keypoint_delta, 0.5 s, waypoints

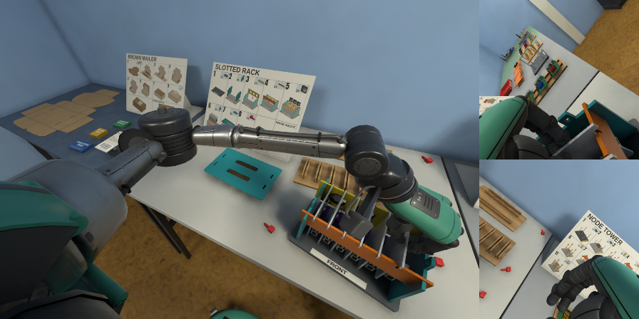R 464 162 33, 0 100 0, 45 0 89, 12, tips 15 34 125, 24 60 126, 6 61 125, -10 40 66, -21 39 60. L 285 361 141, 23 97 9, -79 13 59, 0, tips 15 -40 124, 25 -52 125, 6 -54 125, -10 -43 56, -22 -41 51. Base. Head 28 37. Camera 1290, -4 69 72, 100 6 0

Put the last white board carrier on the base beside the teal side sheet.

R500500500498500496502500504t500500500i499500500m500500500r500500500l500500500 L500503502t502485494i497508497m500507497r500500500l501500500
